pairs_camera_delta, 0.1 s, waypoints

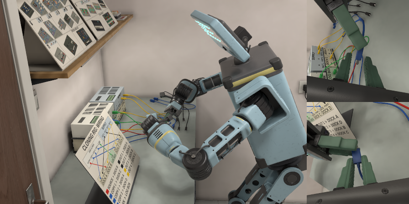R 45 112 1794, -54 80 -27, -22 17 96, 16. L 13 123 1779, 11 11 99, 19 97 -13, 26. Base. Camera 900, -5 -93 -37

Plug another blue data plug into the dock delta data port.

R: position x=+1 y=+0 z=+0 rotation rx=+0.4 ry=-0.8 rz=-0.1 grip=-16 | L: position x=-2 y=-2 z=-22 rotation rx=-0.5 ry=+0.0 rz=-0.8 | base forward=+0 left=+0 turn_left=+0.0
